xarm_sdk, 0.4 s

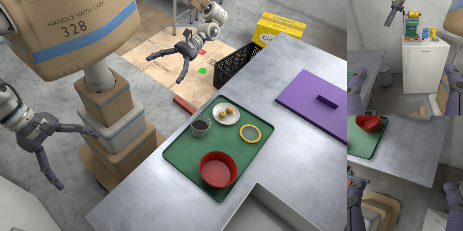R 377 -294 198, 53 22 -82, 28 -96 -7, 126, tips 0 -74 146, 0 74 147. L 291 111 160, -5 -99 -15, -100 5 4, 126, tips 0 75 146, 0 -74 147. Base. Camera 713 -317 734, -38 43 -82, 75 67 1
right.set_servo_cartesian([377.0, -293.5, 198.2, -175.0, -35.0, 13.5])
right.set_gripper_position(850)
right.move_thumb(0.0, -74.3, 146.1)
right.move_index(0.0, 73.6, 146.7)
left.set_servo_cartesian([291.5, 110.8, 159.9, 165.9, -81.3, -78.9])
left.set_gripper_position(850)
left.move_thumb(0.0, 74.5, 146.0)
left.move_index(0.0, -74.0, 146.5)
base.move(0.0, 0.0, 0.0)

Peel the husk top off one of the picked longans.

right.set_servo_cartesian([368.6, -299.3, 188.5, -164.9, -29.3, -3.1])
right.set_gripper_position(681)
right.move_thumb(0.0, -58.7, 146.5)
right.move_index(0.0, 55.9, 147.2)
left.set_servo_cartesian([301.9, 114.1, 155.7, 166.3, -80.5, -78.7])
left.set_gripper_position(680)
left.move_thumb(0.0, 58.8, 146.4)
left.move_index(0.0, -55.3, 147.0)
base.move(0.0, -0.1, 0.0)
